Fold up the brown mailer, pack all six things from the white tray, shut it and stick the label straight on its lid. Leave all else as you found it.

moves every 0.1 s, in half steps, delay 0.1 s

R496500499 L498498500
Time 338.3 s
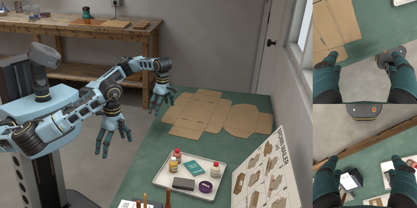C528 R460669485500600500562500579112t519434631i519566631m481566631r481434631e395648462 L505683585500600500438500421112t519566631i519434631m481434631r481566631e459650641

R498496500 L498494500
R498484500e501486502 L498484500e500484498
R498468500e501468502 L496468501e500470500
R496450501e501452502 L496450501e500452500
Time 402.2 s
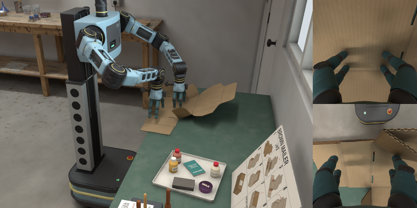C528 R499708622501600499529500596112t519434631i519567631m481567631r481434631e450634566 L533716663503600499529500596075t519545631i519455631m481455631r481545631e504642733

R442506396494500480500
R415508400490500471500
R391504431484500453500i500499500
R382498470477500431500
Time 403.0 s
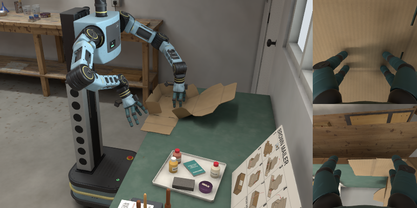C528 R473709606558578477531505595112t519434631i519567631m481567631r481434631e416634554 L533716663504600499529500596075t518546631i519455631m481455631r481545631e504642732

R477494581489496425500 Lt500491500
R516496590491494442500
R547496581493496459500
R558494552496498474500 Li500504501
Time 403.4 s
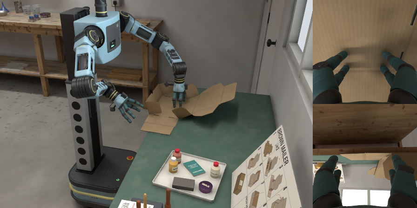C528 R473708618582552475529501596112t519434631i519566631m481567631r481434631e421649563 L533716663504600499529500596075t518545631i519454631m481455631r481545631e504642733

R557492519
R554494498499500496500
R547496491 Li500505502
R533498491
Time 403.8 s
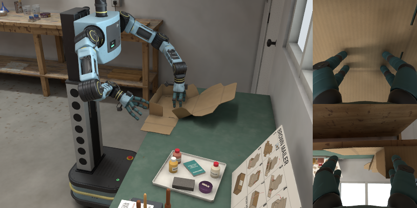C528 R481707621584547475529500596112t519434631i519566631m481567631r481434631e425651565 L533716663504600499529500596075t518545631i519454631m481455631r481545631e504642733

R507500496m500499501
R468506505
R433514505e481510504
R408524491
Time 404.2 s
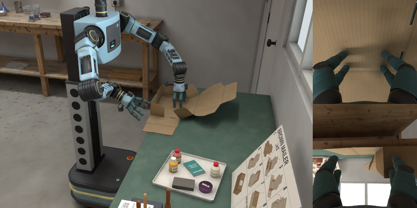C528 R479707620585547475528500596112t519434631i519566631m481566631r481434631e424652565 L534716663504600499529500596074t518544631i519454631m481455631r481545631e504642733

R409534468499502496500 Lt500493501
R429548442496502483500 Lt500494501i500506501
R454562426490500471500m500500499
R474570416488500462500
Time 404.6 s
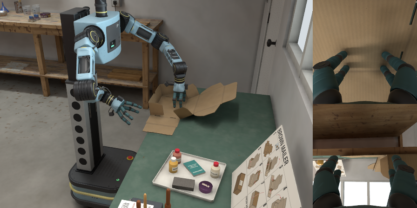C528 R467714613587540473529500596112t519434631i519566631m481566632r481434631e418651564 L534716663504600499529500596074t518544631i519454631m481455631r481545631e504642733

R487566423488500464500
R494544447 Lt501494501
R498524473496500489500
Li500506500
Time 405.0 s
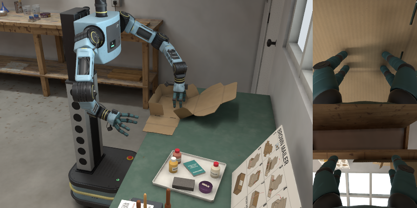C528 R465722603593525472529500596112t519434631i519566631m481566631r481434631e416654566 L534716663504600499529500596074t519545631i519455631m481455631r481545631e504642733

R500502498 Lt500494501
hold
hold
Lt500494501
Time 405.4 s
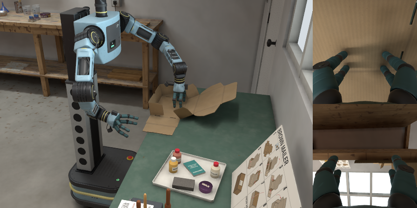C528 R465722603593525472529500596112t519434631i519566631m481566631r481434631e416654566 L533716663504600499529499596074t519545631i519455631m481455631r481545631e504642732

hold
Lt500495501i500506501
R499498504
hold
hold
Lt500495500
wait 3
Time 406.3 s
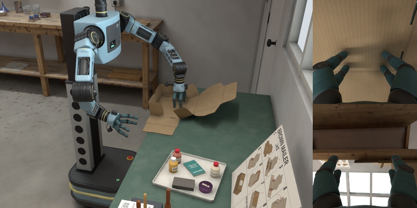C528 R465722603593525472529500596112t519434631i519566631m481566631r481434631e416654566 L533716663504600499529500596074t518545631i519455631m481455631r481545631e504642732

Lt501495501i500506502
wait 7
R521514490500498500500 Lt500495500i500505500
R539528482500496500500e521504505
R557534474
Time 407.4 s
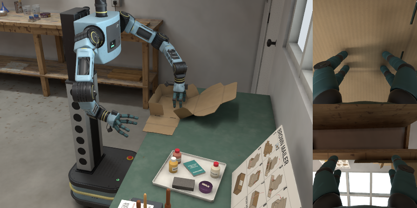C528 R467723603593524472529500596112t519434631i519566631m481566631r481434631e417654566 L534716663504600498529500596074t519545631i519455631m481455631r481545631e504642733

R566530474500496500500 Lt500496501
R571520476
R573506478
R555476486
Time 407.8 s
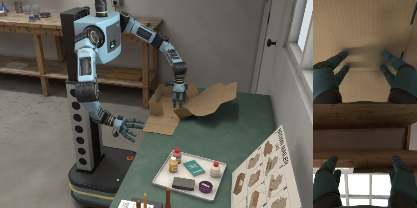C528 R477728598594524474527500596112t519434631i519566631m481566631r481434631e421654566 L533716663504600499529500596074t519545631i519455631m481455631r481545631e504642732

R532448495
R515426508e497460469 Li500505501
R510420521
R512422536m500500501
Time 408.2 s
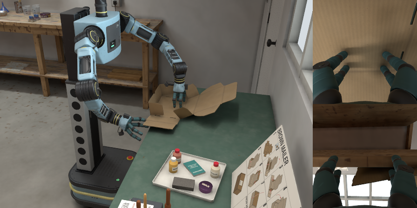C528 R482720598593525474527500596112t519434631i519566631m481566630r481434631e421649562 L533716663504600499529500596074t519545631i519455631m481455631r481545631e504642733

R515428549
R518440562
R519452566 Li500505502
R514468553m500503499 Lt500495501
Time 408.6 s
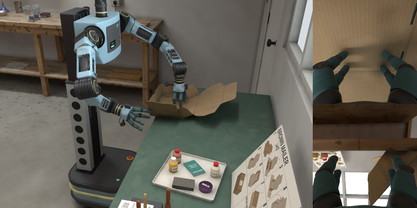C528 R485709605593525474527500596112t519434631i519566631m481563632r481434631e422648562 L533716663504600499529500596074t519545631i519455631m481455631r481545631e504642733

R508484529m500505498
R495508486
R487530452m500506497 Li500505501
R481554434m500506497e484486488
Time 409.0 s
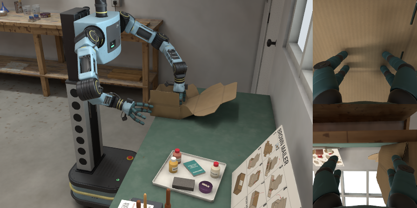C528 R486707608593524474527500596112t519434631i519566631m481564632r481434631e422648562 L533716663504600499529500596074t519545631i519455632m481455631r481545631e504642733

R481566434e491494496
R484554453m500504498
hold
Rm500499501
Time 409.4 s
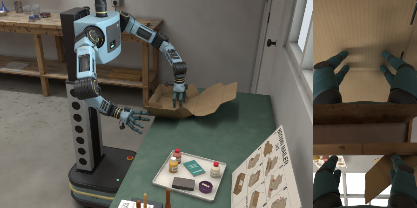C528 R483716598594524474527500596112t519434631i519566631m481569630r481434631e421648562 L533716663504600499529500596074t518545631i519455632m481455631r481545631e504642733

R499504498m500497501
Li500504500
Rm500498501
L497512505t500492500i500507500m500506500r500494500
